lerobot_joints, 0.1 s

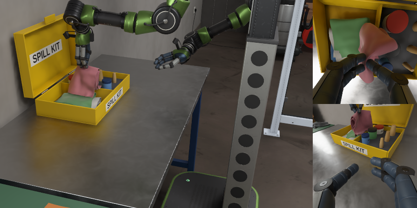R joints -13 -31 91 86 -62 -11, 313 -10 134, 73 58 -37, 62 -78 0, 23, tips 0 -20 146, 12 19 147, -12 20 147. L joints 9 17 78 40 -99 86, 573 225 185, 2 0 -100, 1 -100 0, 0, tips 0 10 147, 12 -6 148, -12 -6 147. Torso joints 838. Base. Camera -96 1570 713, 23 -87 -43, -96 -27 4
{"right_j1.pos": -13.3, "right_j2.pos": -31.2, "right_j3.pos": 91.4, "right_j4.pos": 86.0, "right_j5.pos": -62.3, "right_j6.pos": -11.1, "right_grip.pos": 18, "right_thumb_x.pos": 0.0, "right_thumb_y.pos": -20.5, "right_thumb_z.pos": 146.0, "right_index_x.pos": 11.5, "right_index_y.pos": 18.9, "right_index_z.pos": 146.5, "right_middle_x.pos": -11.5, "right_middle_y.pos": 19.6, "right_middle_z.pos": 146.8, "left_j1.pos": 8.8, "left_j2.pos": 17.2, "left_j3.pos": 78.4, "left_j4.pos": 40.2, "left_j5.pos": -98.6, "left_j6.pos": 86.2, "left_grip.pos": 0, "left_thumb_x.pos": 0.0, "left_thumb_y.pos": 10.5, "left_thumb_z.pos": 146.5, "left_index_x.pos": 11.5, "left_index_y.pos": -6.1, "left_index_z.pos": 148.0, "left_middle_x.pos": -11.5, "left_middle_y.pos": -5.6, "left_middle_z.pos": 146.9, "t1.pos": 838.2, "forward.pos": 0.0, "left.pos": 0.0, "turn_left.pos": 0.0}

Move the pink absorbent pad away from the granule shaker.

{"right_j1.pos": -13.3, "right_j2.pos": -31.2, "right_j3.pos": 91.4, "right_j4.pos": 86.0, "right_j5.pos": -62.4, "right_j6.pos": -11.2, "right_grip.pos": 18, "right_thumb_x.pos": 0.0, "right_thumb_y.pos": -20.9, "right_thumb_z.pos": 145.9, "right_index_x.pos": 11.5, "right_index_y.pos": 19.5, "right_index_z.pos": 146.5, "right_middle_x.pos": -11.5, "right_middle_y.pos": 19.4, "right_middle_z.pos": 146.8, "left_j1.pos": 11.0, "left_j2.pos": 18.1, "left_j3.pos": 74.9, "left_j4.pos": 39.4, "left_j5.pos": -98.4, "left_j6.pos": 83.1, "left_grip.pos": 0, "left_thumb_x.pos": 0.0, "left_thumb_y.pos": -6.3, "left_thumb_z.pos": 138.0, "left_index_x.pos": 11.5, "left_index_y.pos": 8.0, "left_index_z.pos": 141.2, "left_middle_x.pos": -11.5, "left_middle_y.pos": 5.9, "left_middle_z.pos": 141.6, "t1.pos": 838.2, "forward.pos": 0.0, "left.pos": 0.0, "turn_left.pos": 0.0}
